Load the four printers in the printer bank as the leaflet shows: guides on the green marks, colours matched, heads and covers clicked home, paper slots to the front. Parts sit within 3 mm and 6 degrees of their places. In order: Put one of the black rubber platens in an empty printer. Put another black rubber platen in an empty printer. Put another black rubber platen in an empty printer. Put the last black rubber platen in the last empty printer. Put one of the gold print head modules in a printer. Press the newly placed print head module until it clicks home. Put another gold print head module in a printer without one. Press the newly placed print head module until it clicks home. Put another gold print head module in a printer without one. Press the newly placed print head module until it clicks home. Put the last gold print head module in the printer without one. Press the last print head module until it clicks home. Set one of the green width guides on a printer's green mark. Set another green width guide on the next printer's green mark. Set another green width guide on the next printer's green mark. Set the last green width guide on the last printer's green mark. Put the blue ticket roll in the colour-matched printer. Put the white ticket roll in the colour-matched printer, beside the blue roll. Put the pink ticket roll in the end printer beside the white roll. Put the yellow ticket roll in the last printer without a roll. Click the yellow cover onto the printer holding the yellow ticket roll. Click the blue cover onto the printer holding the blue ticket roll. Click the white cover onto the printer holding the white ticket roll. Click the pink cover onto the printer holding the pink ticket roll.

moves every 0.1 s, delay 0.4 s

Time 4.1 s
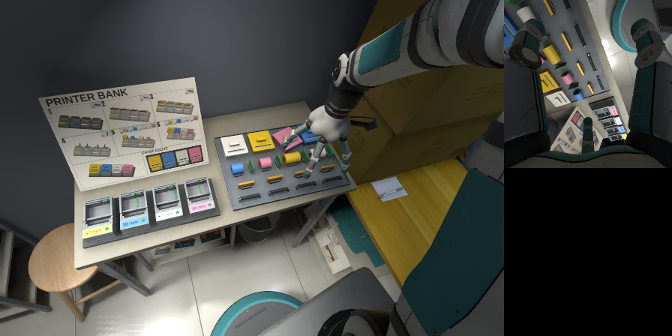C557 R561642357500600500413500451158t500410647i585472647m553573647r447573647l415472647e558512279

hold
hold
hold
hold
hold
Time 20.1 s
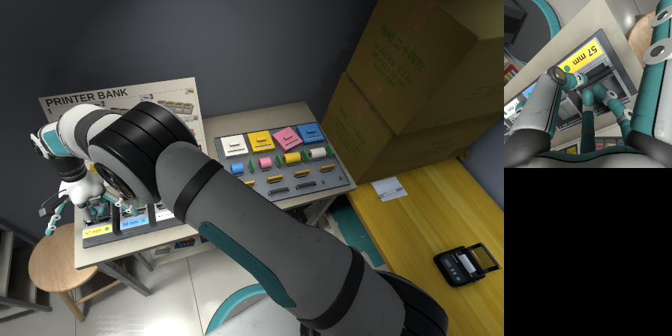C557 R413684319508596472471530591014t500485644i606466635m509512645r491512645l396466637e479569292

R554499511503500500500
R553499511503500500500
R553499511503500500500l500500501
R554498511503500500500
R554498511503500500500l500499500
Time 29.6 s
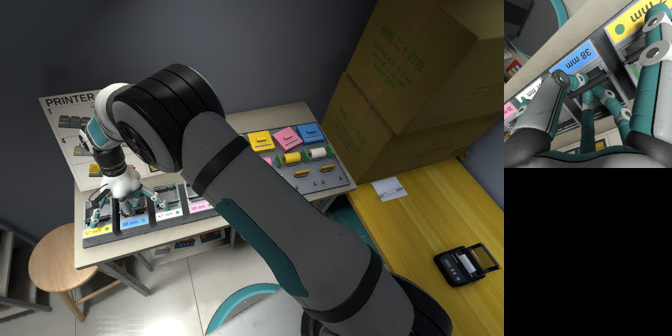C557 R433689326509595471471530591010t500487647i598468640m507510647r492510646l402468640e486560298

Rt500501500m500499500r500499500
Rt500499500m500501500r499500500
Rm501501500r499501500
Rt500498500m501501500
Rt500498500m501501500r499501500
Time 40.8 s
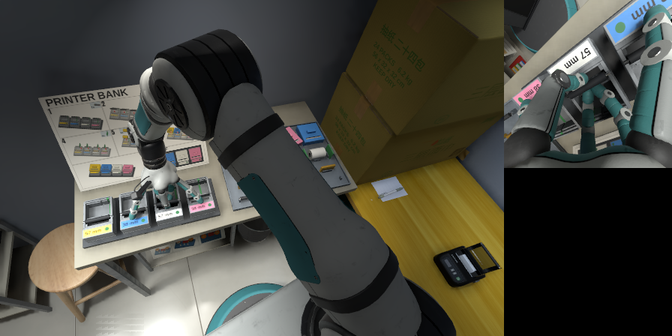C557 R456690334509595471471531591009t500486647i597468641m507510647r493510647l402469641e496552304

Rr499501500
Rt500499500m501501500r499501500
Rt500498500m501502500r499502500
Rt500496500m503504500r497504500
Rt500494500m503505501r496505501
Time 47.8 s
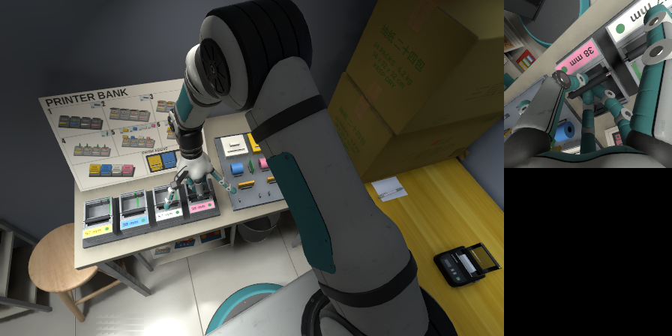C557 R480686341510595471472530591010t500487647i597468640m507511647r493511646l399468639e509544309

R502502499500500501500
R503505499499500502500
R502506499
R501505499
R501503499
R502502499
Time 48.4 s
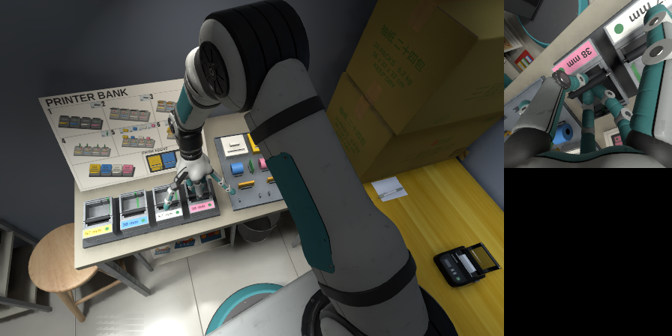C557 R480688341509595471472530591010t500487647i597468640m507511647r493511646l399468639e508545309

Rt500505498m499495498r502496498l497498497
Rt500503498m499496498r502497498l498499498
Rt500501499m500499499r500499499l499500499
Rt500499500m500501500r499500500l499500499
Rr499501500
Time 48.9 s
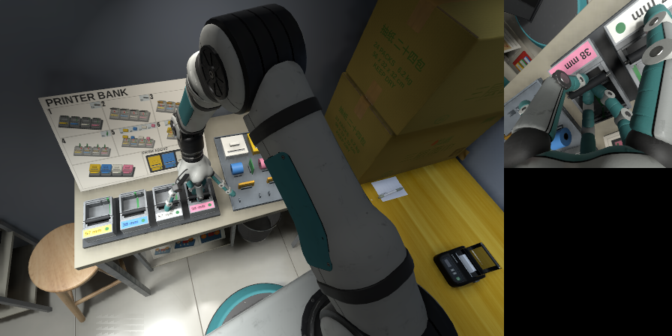C557 R480690341508595471471530591010t500487647i597468640m507511647r493511646l399468639e508547311

Rt500498500m501501500
Rm501501500r499501500l496499497
Rt500495500m503503500r497503500
Rt500494501m503504500
R501500500t500494502m503504501r496503501
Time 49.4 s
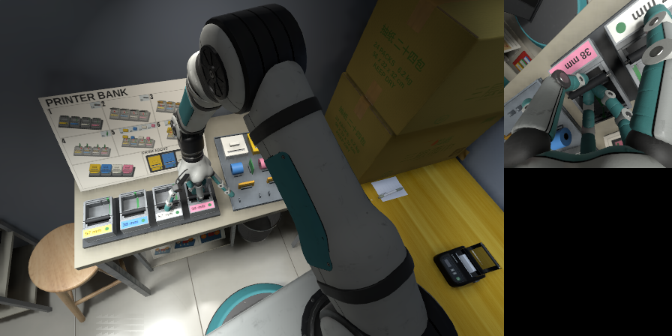C557 R480690341508595471471530591011t500487646i597468640m508511647r492512646l403469642e508547311

Rt500494502r497503501
Rt500494502m502503501
Rt500494502r498503501
Rt500498501i515495489m501501501r500501501l486495489
Rt500503499m500499500r501499500l484494487
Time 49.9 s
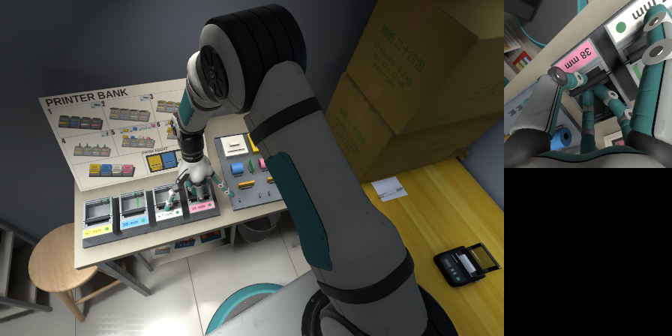C557 R480690341508595471471530591017t500485645i597468640m510514646r490514646l403469642e508547311

Rt500506498i506498495m499497499r502497499l489496491
R501499499i495502504l497499497
R501494499i494502505l501500501
R503487499i495502504l501500501
R511481503501500500500t500497502i508498494m501502502r499501501l495498496
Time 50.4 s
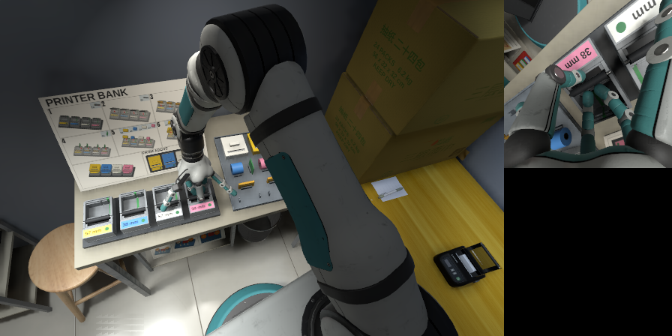C557 R480690341508595471471530591021t500481647i610464632m510514646r489515646l393466635e508547311

R522480507502500500500i509497493l496499497
R536486510502500501500t500497501m501502501l496499496
R546493513503500501500l496499496
R551497515504500501500l495498495
R552498515504500500500
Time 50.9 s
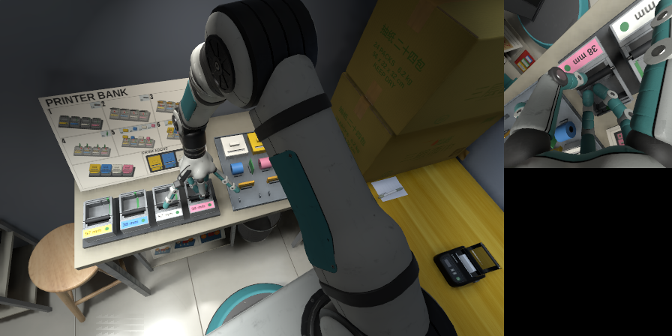C557 R483684342508596472471530591017t500484646i609465633m510513646r490514646l393465635e510543309

R552499514504500500500l498499498
R552499514504500501500
R552499514504500501500
R551499514505500500500
R551500514505501500500
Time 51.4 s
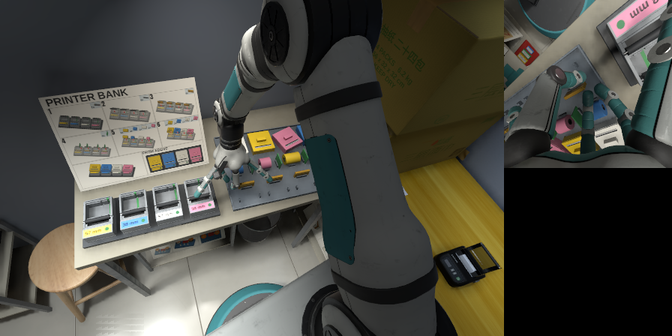C557 R505682349506597477471524593020t500482647i613463629m510514646r489515647l388464630e524536311

R551499515505501500500
R552499515504500501500
R551499514504500501500
R551499514505501500500
R551499514505501500500
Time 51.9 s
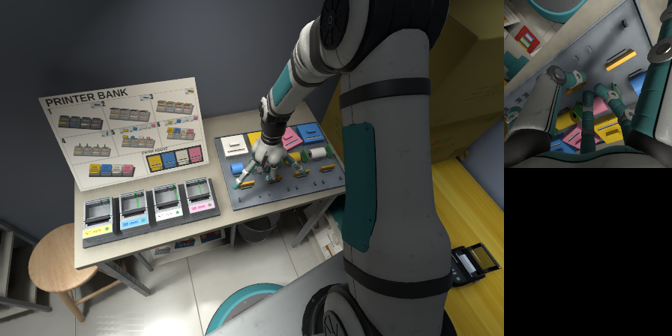C557 R532682359504599484471516594020t500482647i613463629m510514646r489515647l387463629e540534314

R551499514504500500500
R551500514504500500500
R550500514504500501500
R549501513504500501500
R542503511503500500500
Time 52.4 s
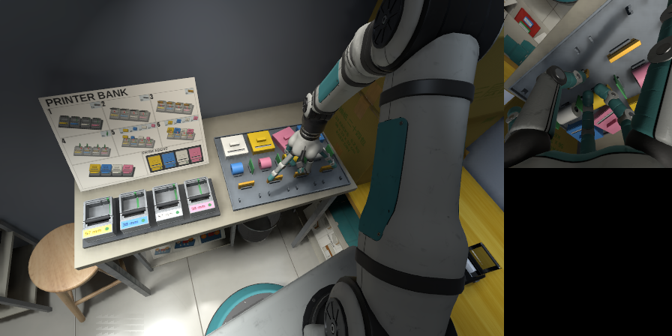C557 R562682369501600493472507596020t500482647i613463629m510514646r489515647l387463629e556535316

R534505509503501500500
R522508506
R512509503
R504506500501500499500
hold
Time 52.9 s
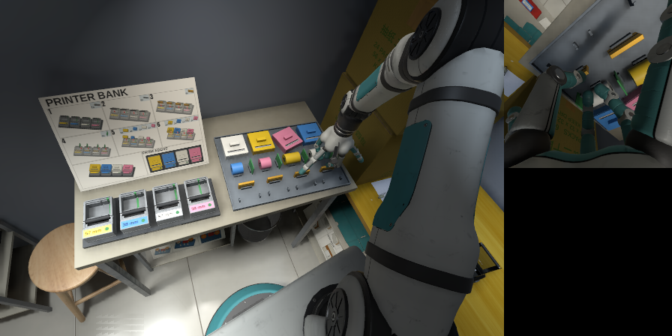C557 R587683378499600499472501596020t500482647i613463629m510514646r489515647l387463629e570540317

hold
hold
hold
hold
R499498498
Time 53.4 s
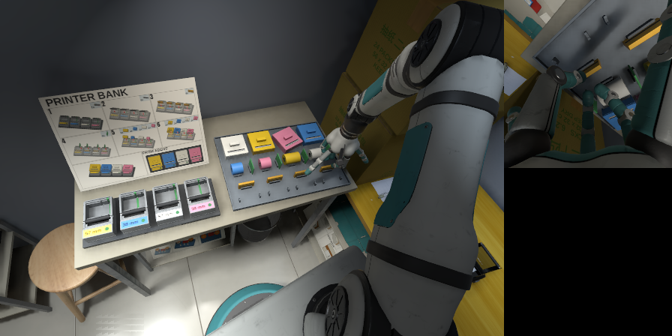C557 R592686379499600500472500596020t500482647i613463629m510514646r489515647l387463629e574544319

R498498498
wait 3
R501505499
R502511499
R502515499
R501515499
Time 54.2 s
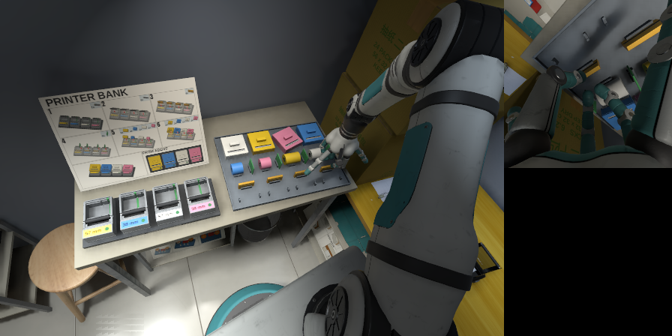C557 R592686379500600500472500596020t500482647i613463629m510514646r489515647l387463629e574543318

R500512499
R499507499t500502500m499499500r501498500
R499503499t500505500m497496500r503496500
Rr503496500
R500500499t500505500m497496500r503495500
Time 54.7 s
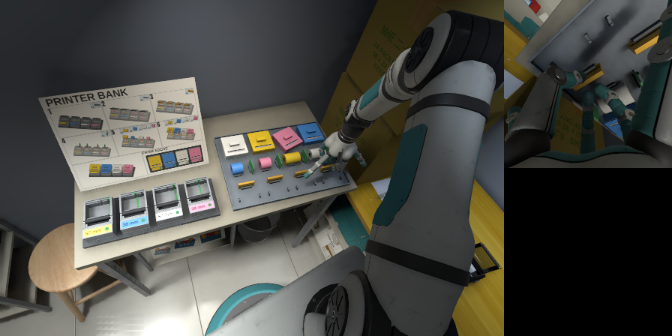C557 R592692379500600500472500596020t500482647i613463629m510514646r489515647l387463629e575548321

Rt500505500m497496500r504495500
Rt500505500m497496500r504495500
Rt500500499m496495500r501499499
Rt500512492i498501502m493491493r508489492l502501502
Rt500524482i495501504m487482484r514481483l505502504
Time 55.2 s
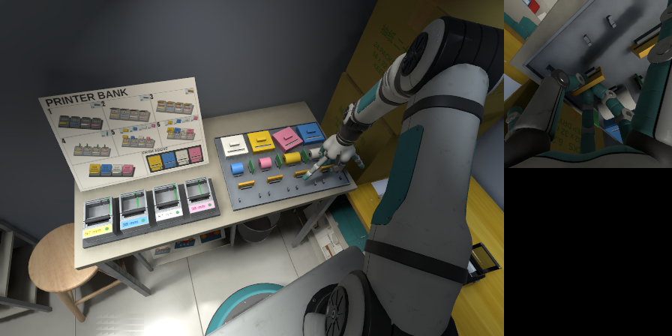C557 R592695379500600500472500596012t500486647i613463629m508511647r492511647l387463629e575549322

R500498499t500532474i494502505m483477476r519475476l506502505
R500491498t500531475i494502505m484478478r518476477l506502505
R498484498t500530476i494502505r517476478l506502505
R492475497i494502505l506502505
R484470494i494502504l506502504
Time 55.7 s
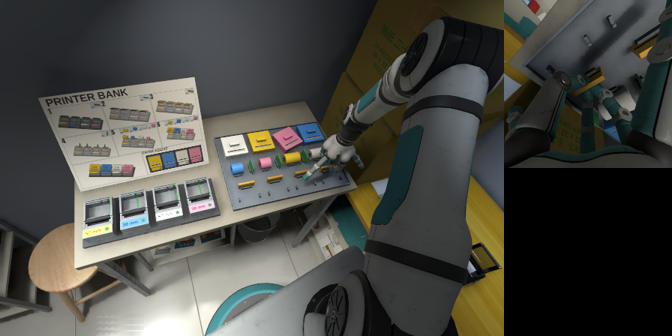C557 R592695379500600500472500596005t500489646i612464630m506508647r493508647l388464630e575550322

R470472490i494502504l506502504
R457478486i494502504l507502504
R450485484i493502504l507502504
R448490483l507502504
R448494482499499500500r516476478l506502503
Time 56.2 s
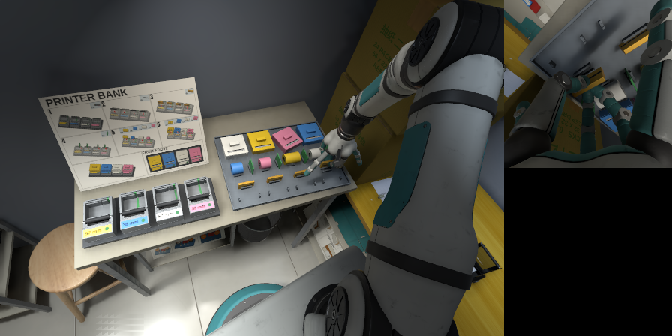C557 R589685378500600501472499596003t500491645i602467638m506508646r494508646l398467638e572542318

R448496482t500529477i497501502m484477479l505502502
R448498483
R448499483
R448499482
R448499482
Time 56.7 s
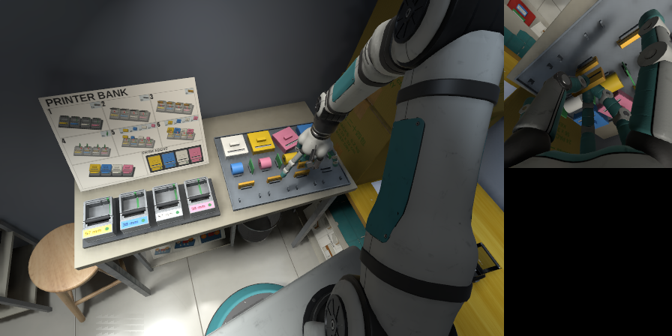C557 R563678369500600500472500596003t500491645i593469643m506508646r494508646l408470644e558531312

R448499483i501500499
R448499483
R448499483
R448499483i498501500
R448499484
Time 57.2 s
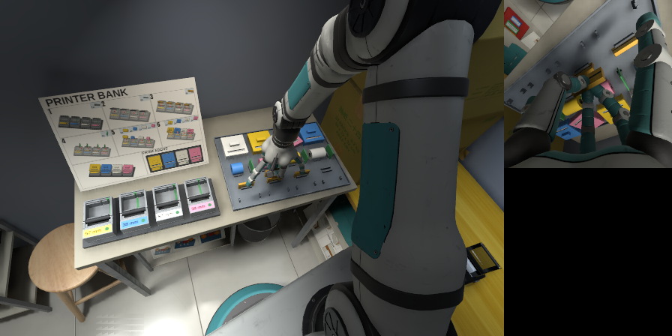C557 R538678360501600500472500596003t500490645i591470645m506508646r494508646l411471645e543527308

R448499484
R449500483499499501500
R449500483
R449499483
R448498483
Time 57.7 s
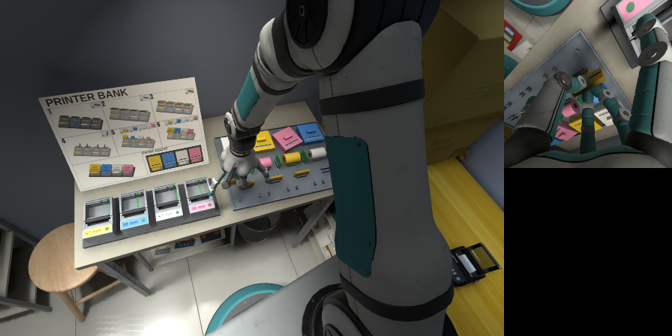C557 R507678349501600500472500596003t500490645i590471644m506508646r494508646l411472645e527526303

R448499484
R449499484i500500501m484477478r515475478
R449499484
R449499483
R449499483
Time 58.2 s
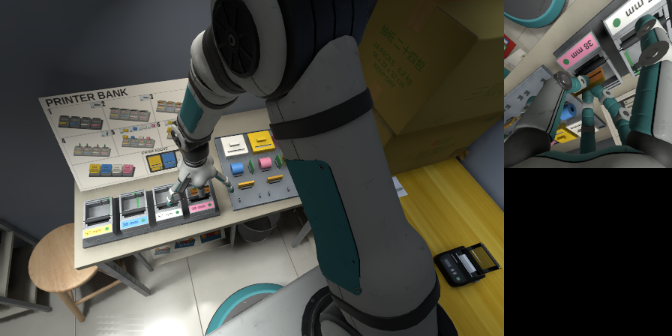C557 R478678339501600499471501596003t500490645i589471644m506508646r494508646l411472645e512529297

R449499483
R449499484
R449499484
R450499484499499501500
R451500484
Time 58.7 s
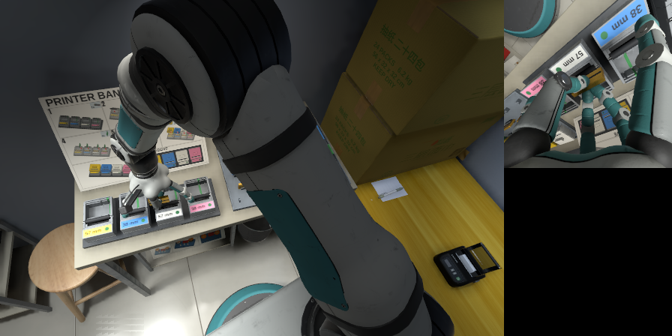C557 R453678331501600499471501596003t500490645i590471645m505508646r494508646l411472645e498534290

R457502486
R465504488
R477507492
R488508495
R496505499
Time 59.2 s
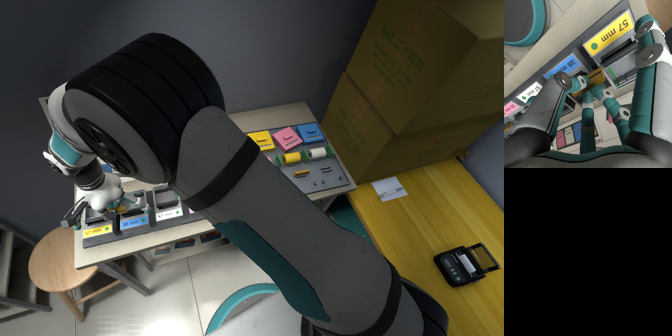C557 R422678320501600498470502595003t500490645i589471645m505508646r494508646l411472645e486544284

hold
hold
hold
hold
hold
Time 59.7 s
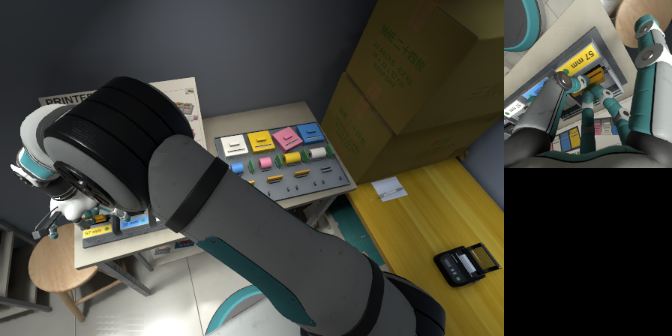C557 R411682316501600498470502595003t500490645i589471645m505508646r494508646l411472645e480552282

R503498500
hold
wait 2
R502502499502500499500
R502505499504500498500
R501506498503500498500
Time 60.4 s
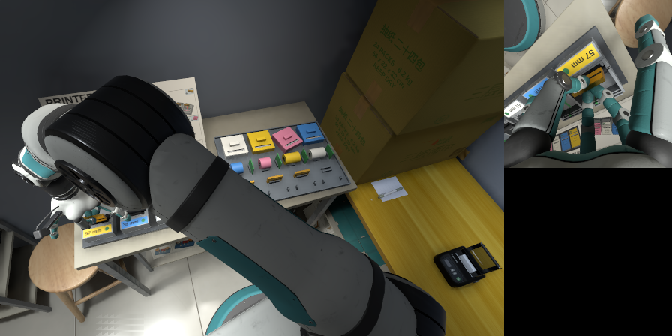C557 R411682316500600498470502595003t500490645i589471645m505508646r494508646l411472645e480552282

R501505499
R502505500m485476478r514474478
R502505500
R501505499
R502506499
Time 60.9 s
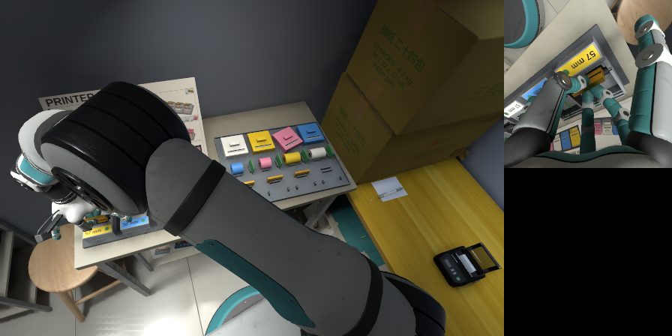C557 R411684316502600502470499595003t500490645i589471645m505508646r494508646l411472645e479553281

R502507499
R502509499
R503510499
R503511499
R503511499t500530476m484478480r517477479
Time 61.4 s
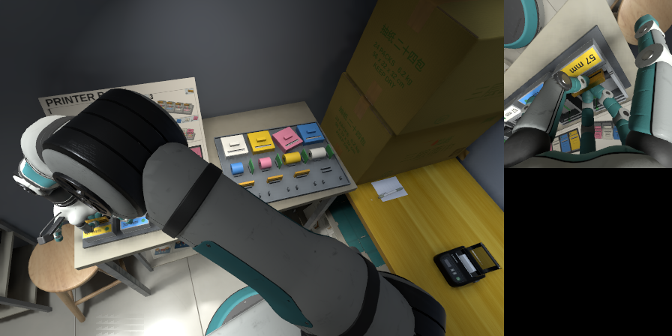C557 R411687316502600502470499595003t500490645i589471645m505508646r494507646l411472645e478556282

R503511499
R503511499
hold
R503507499
R503504500
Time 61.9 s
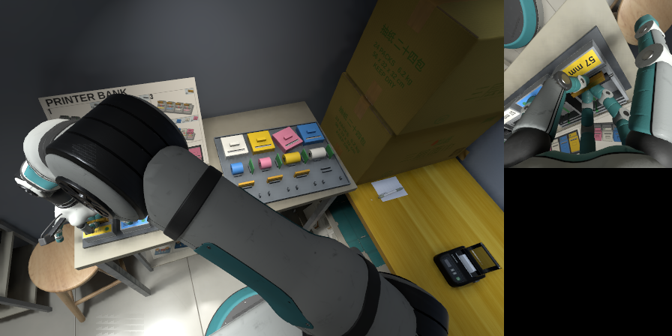C557 R411688316502600503470498595002t500490646i589471645m505507645r494506646l411472645e477557282

R503501500
R503499500
R503498500500500500500
hold
hold
